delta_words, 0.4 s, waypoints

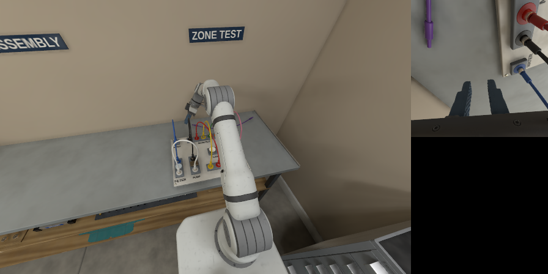R -128 582 711, -47 85 -24, 8 -23 -97, 24. Base. Head -13 46. Camera 675, 0 72 70, 100 0 0

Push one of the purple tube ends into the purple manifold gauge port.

R right 71 down 24 away 43 tipaway 11 cw 10 tipleft 14 B500500500
